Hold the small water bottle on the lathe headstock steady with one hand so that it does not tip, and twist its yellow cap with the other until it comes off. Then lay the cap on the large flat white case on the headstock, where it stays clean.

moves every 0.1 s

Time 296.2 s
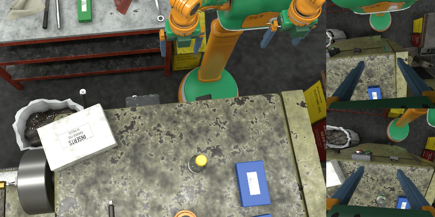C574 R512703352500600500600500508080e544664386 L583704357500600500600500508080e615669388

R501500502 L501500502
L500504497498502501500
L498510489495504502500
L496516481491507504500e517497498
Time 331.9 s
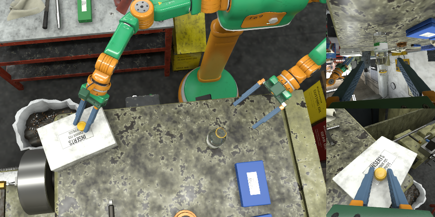C574 R434748308456564437418500557031e486713390 L562738314424538448557501418080e634679373

R502504502
R502504502
R502504502
R502504502
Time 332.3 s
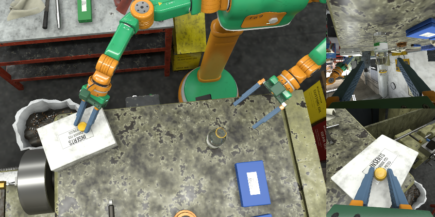C574 R434750308456564437418500557031e486713390 L562738314424538448557501418080e634679373

R502499502
hold
hold
hold
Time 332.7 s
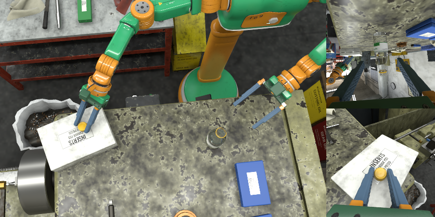C574 R434750308456564437418500557031e486713390 L562738314424538448557501418080e634680372

hold
hold
R502499502500500500517
hold
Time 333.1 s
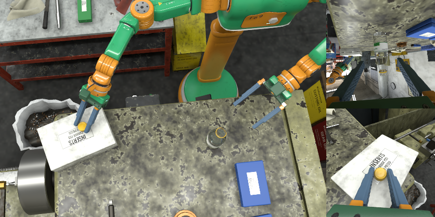C574 R434750308456564437418500557031e486713390 L562738314424538448557501418080e634679373

hold
hold
R502497502
R503493503
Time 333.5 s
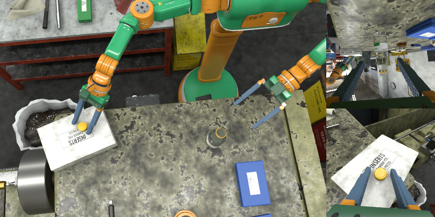C574 R434750308456564437418500557048e486713390 L562738314424538448557501418080e634679373

R503488504500500500512
R504482505
R506479507500499500520
R511479509499497500500
